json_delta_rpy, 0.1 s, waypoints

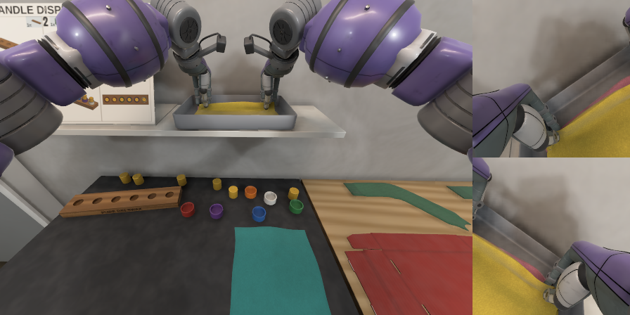R 671 -91 388, 9 0 -100, 100 -1 9, 1, tips 14 39 123, 21 52 126, 4 58 124, -12 51 121. L 682 96 391, 9 0 -100, -100 1 -9, 1, tips 15 -39 123, 21 -52 126, 4 -58 124, -13 -51 122. Base. Head 0 35. Camera 173 0 535, 82 0 -57, 0 -100 0

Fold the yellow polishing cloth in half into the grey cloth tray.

{"right": {"position": {"x": -0.1, "y": -0.1, "z": 0.1}, "rotation": {"roll": 0.0, "pitch": -0.3, "yaw": 0.0}, "grip": 0.06, "thumb": {"thumb_x": 0.9, "thumb_y": -5.0, "thumb_z": 0.5}, "index": {"index_x": -0.3, "index_y": 7.4, "index_z": 0.4}, "middle": {"middle_x": 0.0, "middle_y": 5.5, "middle_z": 1.0}, "ring": {"ring_x": -0.5, "ring_y": 8.7, "ring_z": 0.5}}, "left": {"position": {"x": 0.2, "y": 0.1, "z": -0.1}, "rotation": {"roll": 0.0, "pitch": -0.8, "yaw": 0.0}, "grip": 0.06, "thumb": {"thumb_x": 0.4, "thumb_y": 5.4, "thumb_z": 0.4}, "index": {"index_x": -0.4, "index_y": -8.3, "index_z": 0.4}, "middle": {"middle_x": 0.0, "middle_y": -5.1, "middle_z": 1.0}, "ring": {"ring_x": 0.0, "ring_y": -8.1, "ring_z": 0.0}}, "base": {"forward": -0.6, "left": 0.2, "turn_left": 0.0}}
